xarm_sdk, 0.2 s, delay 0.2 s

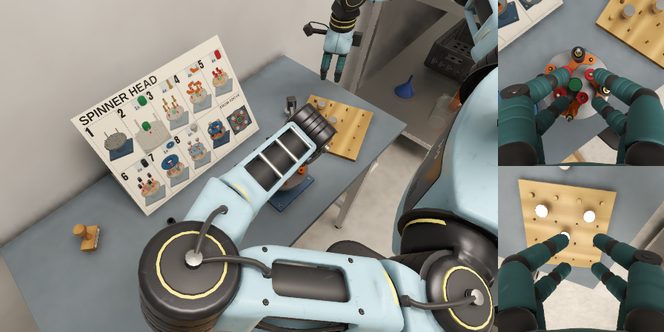R 415 -276 175, 0 0 -100, 27 -96 0, 24, tips 19 -20 131, 19 21 131, -19 20 131, -19 -20 131. L 381 10 162, 33 -37 -87, -75 -66 0, 23, tips 18 20 131, 19 -20 131, -19 -22 132, -19 20 131. Base. Camera 184 406 739, 36 -44 -82, -82 -57 -5
right.set_servo_cartesian([415.1, -275.6, 174.9, -179.8, 0.1, 15.6])
right.set_gripper_position(186)
right.move_thumb(18.8, -20.2, 130.7)
right.move_index(18.6, 20.5, 131.4)
right.move_middle(-18.6, 19.9, 130.8)
right.move_ring(-18.6, -19.9, 131.1)
left.set_servo_cartesian([381.3, 10.3, 161.6, -179.9, -29.5, -48.6])
left.set_gripper_position(178)
left.move_thumb(18.3, 20.0, 131.3)
left.move_index(18.6, -19.7, 131.2)
left.move_middle(-18.6, -21.6, 131.5)
left.move_ring(-18.6, 20.3, 130.9)
base.move(0.0, 0.0, 0.0)

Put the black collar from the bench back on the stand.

right.set_servo_cartesian([415.2, -275.5, 174.9, -179.9, 0.1, 15.6])
right.set_gripper_position(187)
right.move_index(18.6, 20.9, 131.2)
right.move_middle(-18.6, 20.1, 130.6)
right.move_ring(-18.6, -19.5, 131.2)
left.set_servo_cartesian([380.8, 10.0, 179.7, -180.0, -29.4, -48.6])
left.set_gripper_position(179)
left.move_thumb(18.3, 19.9, 131.3)
left.move_index(18.6, -19.7, 131.3)
left.move_middle(-18.6, -20.4, 131.4)
left.move_ring(-18.6, 20.1, 131.2)
